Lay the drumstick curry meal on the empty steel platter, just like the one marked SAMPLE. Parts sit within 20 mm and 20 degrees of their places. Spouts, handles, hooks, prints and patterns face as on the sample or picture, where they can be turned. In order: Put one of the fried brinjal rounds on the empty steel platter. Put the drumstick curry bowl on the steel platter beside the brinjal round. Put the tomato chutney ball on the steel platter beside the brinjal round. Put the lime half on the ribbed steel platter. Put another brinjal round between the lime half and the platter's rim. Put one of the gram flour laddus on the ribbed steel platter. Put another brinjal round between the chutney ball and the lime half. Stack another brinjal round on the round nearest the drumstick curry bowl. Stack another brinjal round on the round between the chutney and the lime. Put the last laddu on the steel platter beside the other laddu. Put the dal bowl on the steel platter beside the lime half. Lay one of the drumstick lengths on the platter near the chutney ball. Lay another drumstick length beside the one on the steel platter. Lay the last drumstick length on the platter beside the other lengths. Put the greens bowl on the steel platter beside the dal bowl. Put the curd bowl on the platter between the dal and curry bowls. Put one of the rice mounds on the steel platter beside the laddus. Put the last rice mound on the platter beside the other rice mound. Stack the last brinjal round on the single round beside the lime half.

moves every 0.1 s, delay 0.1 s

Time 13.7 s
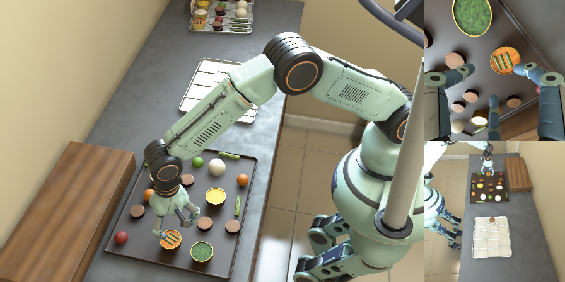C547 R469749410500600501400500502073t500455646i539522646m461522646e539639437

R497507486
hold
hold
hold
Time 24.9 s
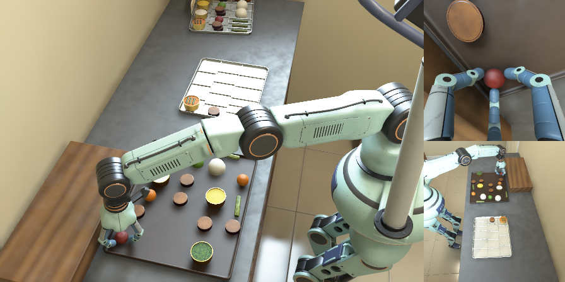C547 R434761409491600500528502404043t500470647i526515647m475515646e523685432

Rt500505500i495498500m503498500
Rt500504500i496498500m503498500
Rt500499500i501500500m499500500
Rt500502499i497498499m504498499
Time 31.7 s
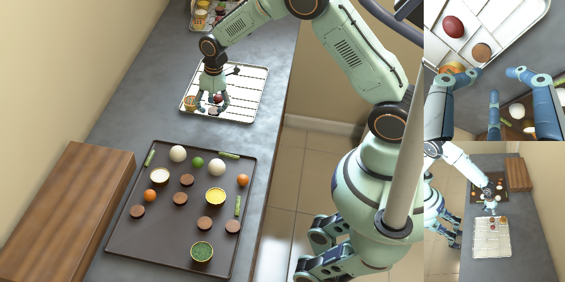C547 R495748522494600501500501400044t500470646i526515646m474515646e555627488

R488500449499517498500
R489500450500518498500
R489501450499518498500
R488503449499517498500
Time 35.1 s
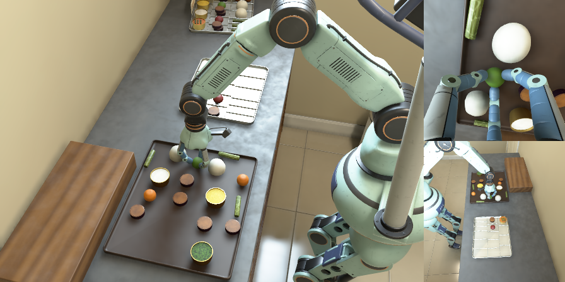C547 R485759476500600500452500412025t500480645i518510645m483510645e543633469

R504470515t500502500i497498500
R507476531t500502500i498499500m501499500
R510486544t500500502i501501503m499500503
R512493551t500501502i500500503m500500503
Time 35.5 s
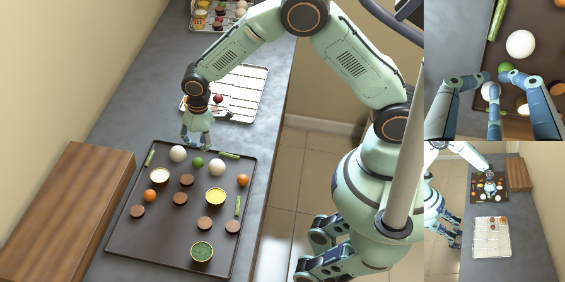C547 R488748489499600500452500412017t500483645i515508645m486508645e550626474

R512496552t500502502m501499502
R509499538t500504500i496498500m504498500
R504500515t500505500i495497500m505497500
Rt500505500i495497500m505497500
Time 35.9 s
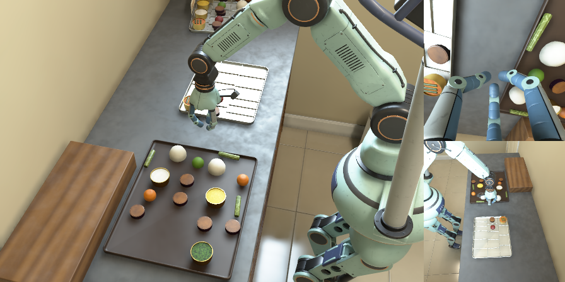C547 R492747505499600500452499412012t500487646i513507647m488507647e552627481

Rt500505500i495497500m505497500
Rt500505500i495497500m505497500
Rt500505500i495497500m505497500
R499500496t500488500i509505499m490506499
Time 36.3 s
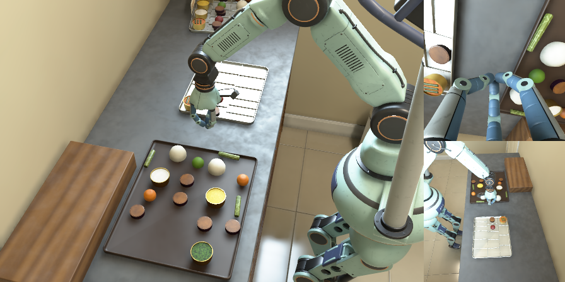C547 R492747504500600500452500412001t500492647i508504648m493504648e552627481

R497501487t500483499i518510499m482510499
R494501476t500481499m483510499
R492501465
R490501458
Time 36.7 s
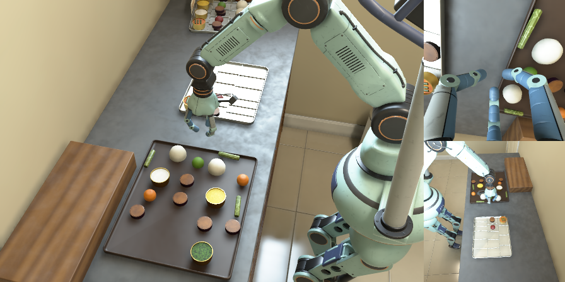C547 R490748497499600500452500412036t500474646i522513646m478513646e551626478

R489503455
R491506461
R494510473
R496510485
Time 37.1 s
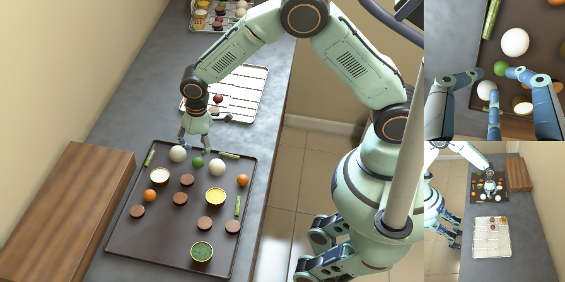C547 R486750479500600500452500412042t500471646i525514647m475514646e549627470

R498506494
hold
hold
hold
R500511500
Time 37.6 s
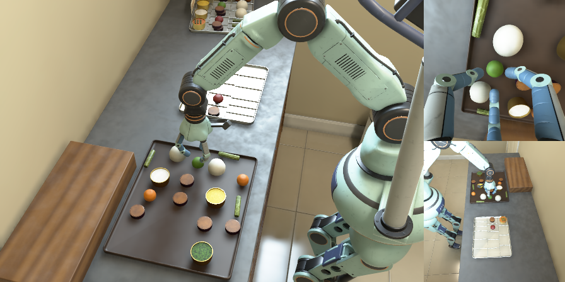C547 R485752477500600500452500412042t500471646i525514647m475514646e547628468

R501521499500500499500
R500522499
R500516499
R501510500
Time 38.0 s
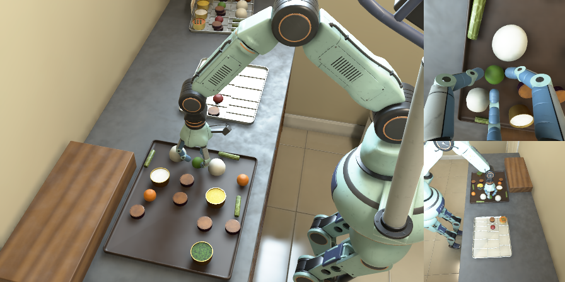C547 R485759476501600500452500412042t500471646i525514647m475514646e543632469

R500505500
R500502500
hold
hold
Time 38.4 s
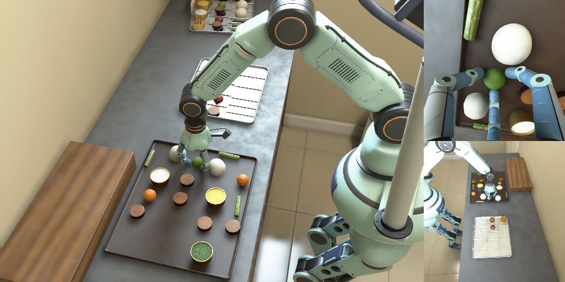C547 R485762476500600500452500412042t500471646i525514647m475514646e542634469

Rt500504500i496498500m504498500
hold
Rt500504500i496498500m504498500
Rt500504500i496498500m504498500
Rt500502500i496497500m504498500
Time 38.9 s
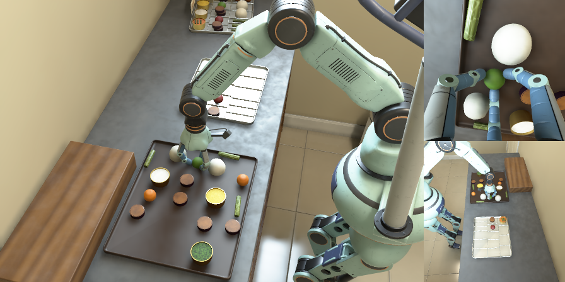C547 R485761476500600500452500412034t500476647i521512647m478513647e542634469

Ri497498499m503498499
Rt500504498i493496497m507496497
Rt500505498
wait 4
R500494500
R500487501
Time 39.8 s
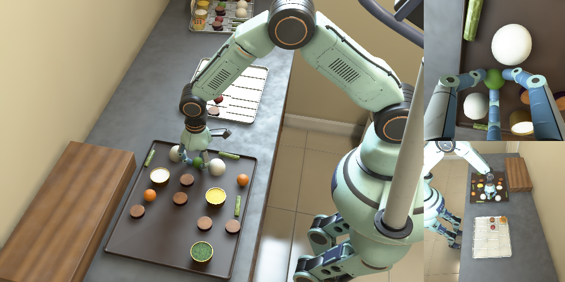C547 R485761476501600500452500412032t500476646i520512647m479512646e542634469

R501476507
R503469515
R508475531
R511486544
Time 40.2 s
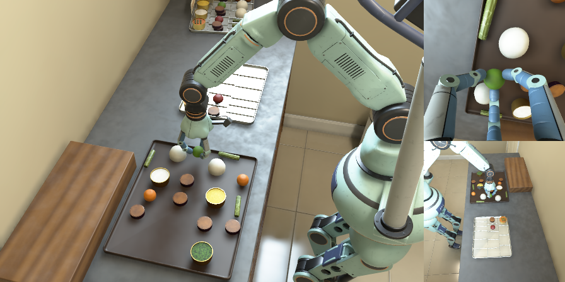C547 R487750483500600500452500412032t500476646i520512647m479512646e548627472

R511493550
R511496552
R512499551
R512500551
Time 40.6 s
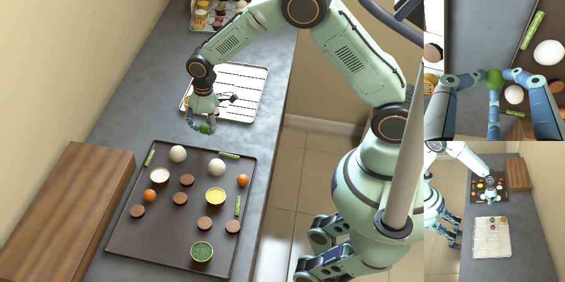C547 R491748503500600500452500412032t500476646i520512647m479512646e551627479

R512500551
R512500551500500500500
R512500551
R512500551
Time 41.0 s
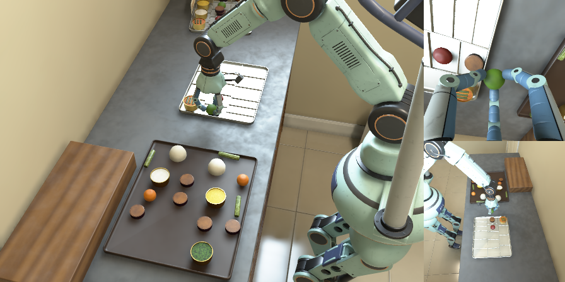C547 R497748526500600499452499412032t500476646i520512647m479512646e553629489

R512500551
R512500551
R512500551
R512501550
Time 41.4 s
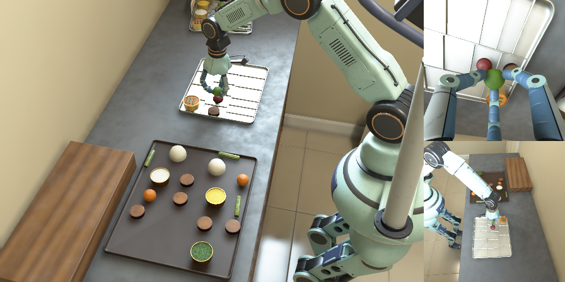C547 R503748551500600499452500412032t500476646i520512647m479512646e556636503

R512503550
R512505551
R511510549
R510516544
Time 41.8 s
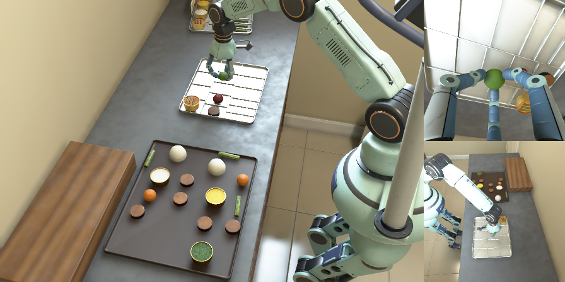C547 R508750573501600499452500412032t500476646i520512647m479512646e558647515

R507521531
R504521517
R501513506
hold
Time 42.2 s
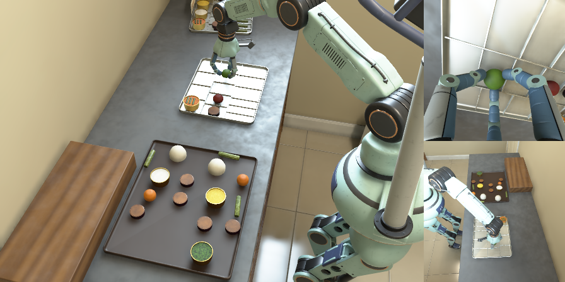C547 R510758582501600499453500412032t500476646i520512647m479512646e558656521

hold
Ri495496497m506496497
R500501499
R500506498500500501500
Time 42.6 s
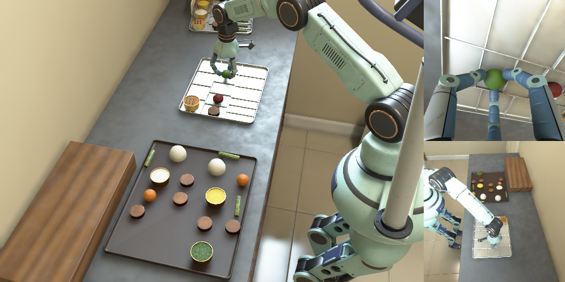C547 R510758583500600500452500412032t500476646i521512646m479512646e558656521

R499510498
R499509499
R499505499
R500502499
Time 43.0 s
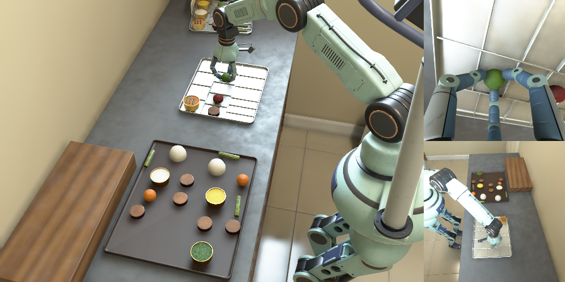C547 R510762582500600500452500412032t500476646i521511646m479512646e557657521

hold
hold
Rt500503499i496497499m504498499
R500498500t500501500i499499500m501499500
R500492500t500499500i501501500m499501500
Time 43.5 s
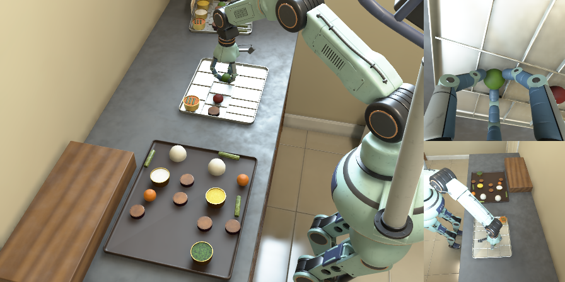C547 R510762582500600500452500412032t500476646i521511646m479512646e557657521

R500485499t500497500i503502500m497501500
R497476493500501500500t500495500i504503500m496502500
R493470484500502500500t500489500i510506500m491506500
R486476469500505500500m492505500
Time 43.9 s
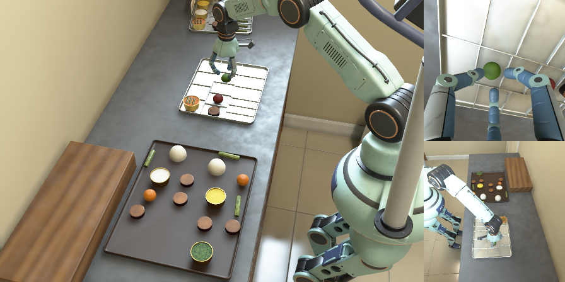C547 R508752578499600500451500413044t500469647i526515647m474514646e558650518

R480487456500509500500m494504500
R477494450500512499500
R478497450499513499500t500499500
R478499451499513500500
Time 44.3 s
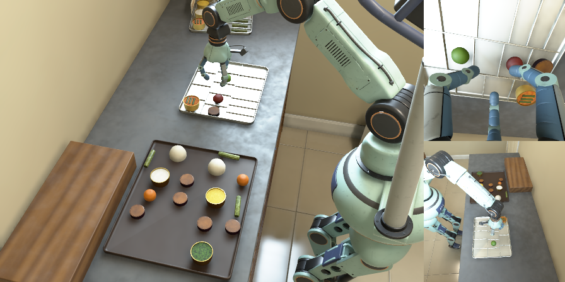C547 R499748558500600500437500422057t500463646i532518646m468518646e554641506

R478500451500513500500
R478500450500513500500
R478500449500513500500
R478500450499513500500
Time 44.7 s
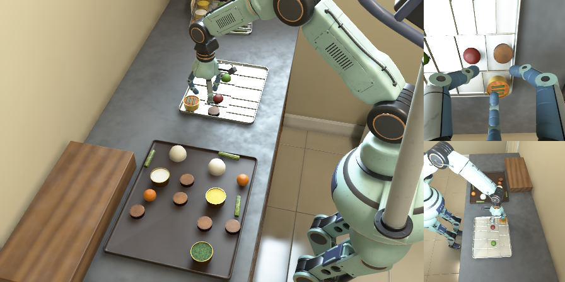C547 R491748539500600501425500434058t500463647i532518646m468518646e551638498

R477500450499513500500
R477500450500513500500
R477500450500513500500
R478500451499513500500
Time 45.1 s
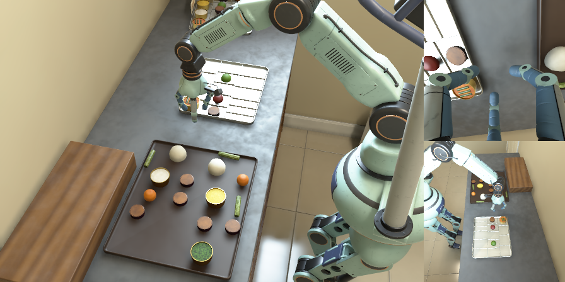C547 R481748516500600501413500450058t500463647i532518646m468518646e546636488

R478500451499513500500
R478500450500513500500
R478500450500513500500
R478500451500513501500
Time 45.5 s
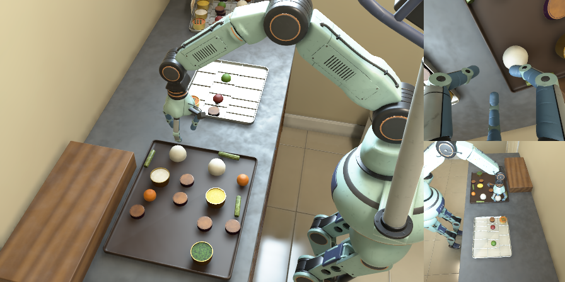C547 R470748492500600501404501471058t500463647i532518646m468518646e540637475

R477500451500513501500
R478500451499513500500
R478500450499514500500
R477500450500513500500
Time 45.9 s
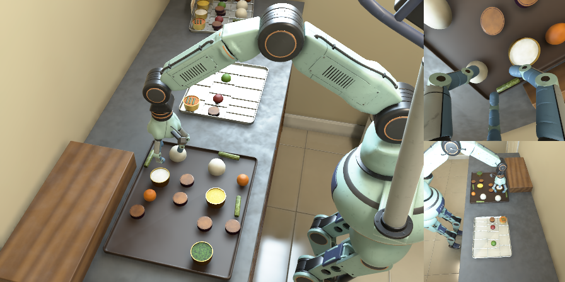C547 R460748470500600500400500491058t500463647i532518646m468518646e535642465

R477500450500513500500
R478501451500513501500
R478502450500513501500
R478503451500513500500
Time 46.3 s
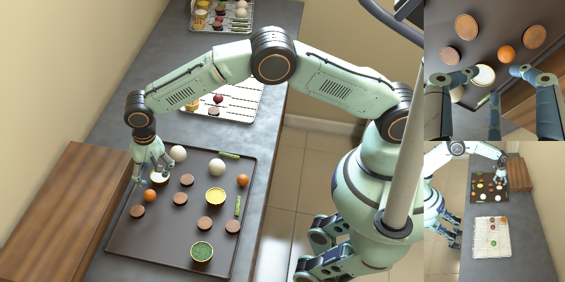C547 R450748448500600501401500511058t500463647i532518646m468518646e530651453

R479505454499512500500
R483509463499508501500
R489510476500504501500
R495507488
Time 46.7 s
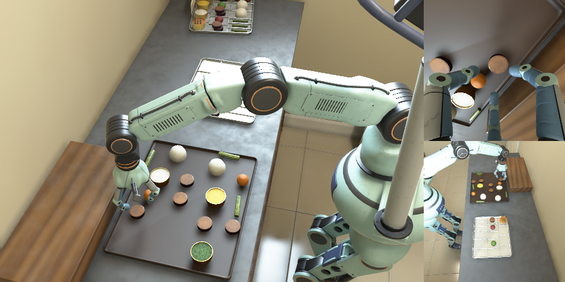C547 R443751432500600500403500523058t500463647i532518646m468518646e526662446

hold
R500500500
hold
R500501500t500505500i496498500m504498500
R500510500
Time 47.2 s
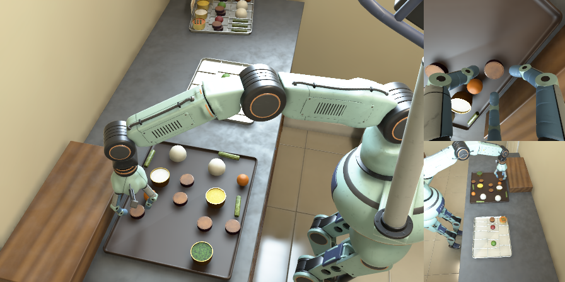C547 R442752430500600500403500524057t500463647i532518646m468518646e525665444

R500519500500499500500t500505500i496498500m504498500
R500520500t500505500i496498500m504498500
R500516500t500505500i496498500m504498500
R500510500t500505500i496498500m504498500
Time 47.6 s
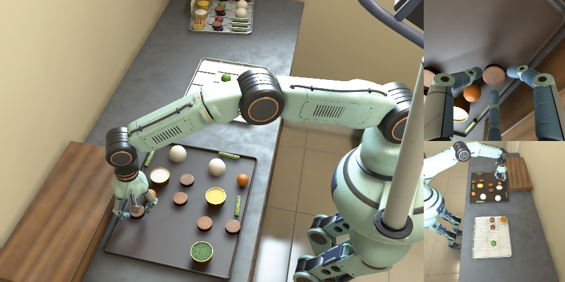C547 R442758430500600500403500523047t500469646i528516646m473516646e524668444

R500505500t500505500i496498500m504498500
Rt500505500i496498500m504498500
Rt500502499i498499499m502499499
Rt500504498i494496497m506496497
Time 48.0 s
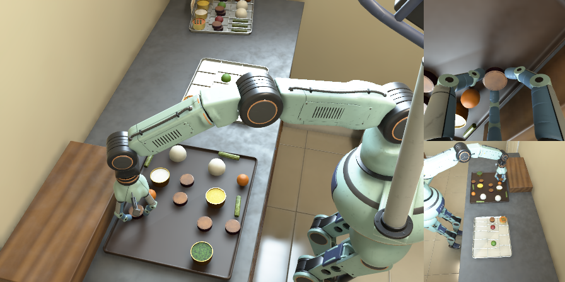C547 R443761430500600500403500523039t500474647i524514647m476514647e524670444

Rt500505498i493496497m507495497
Rm506496498
R500494500
R500486501
R503476507
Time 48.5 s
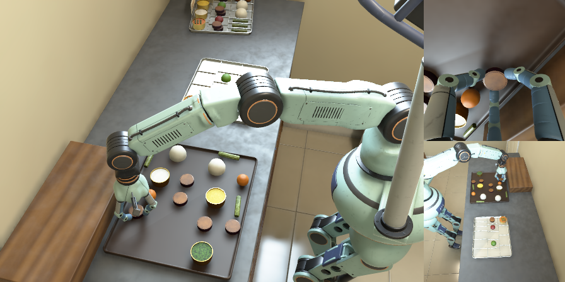C547 R442759430500600500403500523037t500474646i524514646m476514646e524668444

R507470516
R513474530499499500500
R519485542499498500500
R521493548500498499500
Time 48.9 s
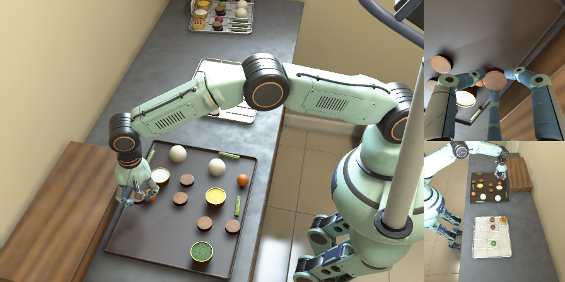C547 R445749437499600500402500522037t500474646i524514646m476514646e527657448

R521497548500498499500
R521499548500498500500
R522499549500498500500
R522499549500498499500
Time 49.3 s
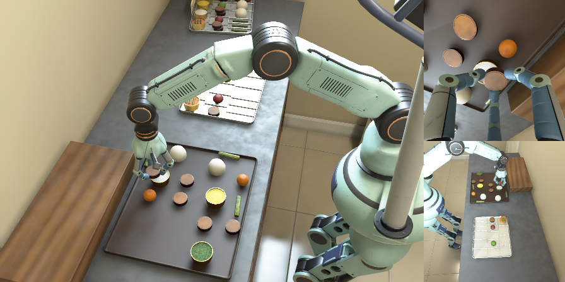C547 R455747459499600499402500519037t500474646i524514646m476514646e533645459

R521500549501498499500
R521500549501498500500
R521500549500497500500
R521500548
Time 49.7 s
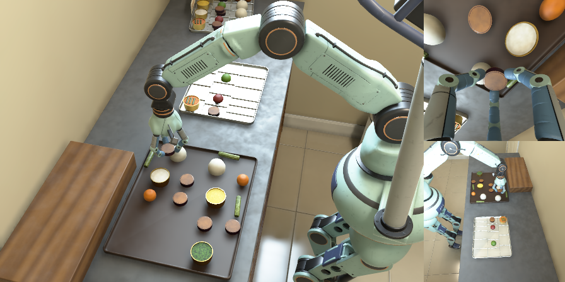C547 R464747480500600500401500516037t500474646i524514646m476514646e538639470

R522500549500498499500
R521500549500497500500i495496498m506497498
R521500548
R521500548501498499500
